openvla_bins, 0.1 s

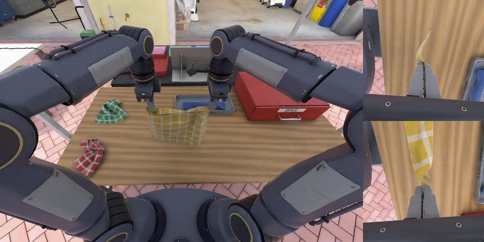R 115 -58 512, 0 62 78, 0 -78 62, 2. L -114 -57 511, 0 62 78, 0 -78 62, 2. Base. Head 0 52. Camera 693, 0 -62 -78

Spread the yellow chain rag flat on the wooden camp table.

129 128 129 128 128 128 0 126 128 128 128 128 128 0 128 128 128 128 128
